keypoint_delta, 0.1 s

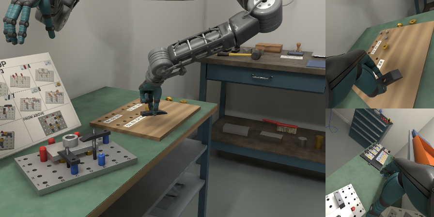R -317 101 850, 0 100 0, -38 0 -93, 96, tips 15 -12 123, 21 106 124, 4 106 125, -13 107 122. L -32 395 1143, 1 100 0, 41 0 -91, 11, tips 14 -27 124, 16 -60 126, 7 -45 62, -10 -42 56. Base. Camera 471, 0 32 95, 100 -1 0

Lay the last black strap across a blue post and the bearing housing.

R500500500 L486496475499499510502499487t505469489i506530485m500501501r499499499
